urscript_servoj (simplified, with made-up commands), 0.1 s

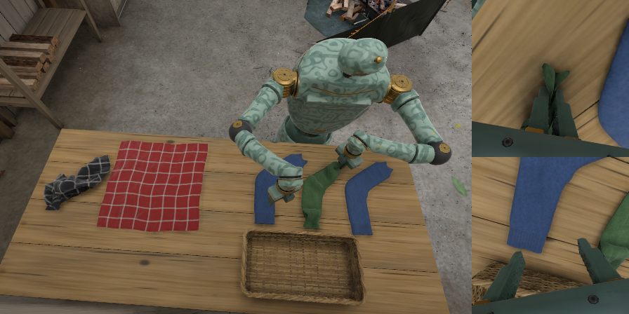R joints 105 37 -69 83 138 -140 68, 616 -241 909, 0 -1 -100, -50 86 -1, 70. L joints 104 25 -90 127 121 -110 80, 399 59 804, 1 0 -100, 85 53 1, 7. Torso joints 158. Base. Camera 982 -398 1900, -48 -2 -88, -7 100 1
right: servoj([1.8309, 0.6506, -1.2035, 1.4453, 2.4085, -2.4370, 1.1787])
right: rq_move(92)
left: servoj([1.8124, 0.4385, -1.5758, 2.2181, 2.1080, -1.9264, 1.3957])
left: rq_move(240)
set_torso([0.158])
set_base([0.000, 0.000, 0.0000])

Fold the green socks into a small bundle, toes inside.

right: servoj([1.8283, 0.6498, -1.2028, 1.4443, 2.4060, -2.4363, 1.1772])
left: servoj([1.7768, 0.4436, -1.5704, 2.2204, 2.0870, -1.9422, 1.3868])
left: rq_move(237)
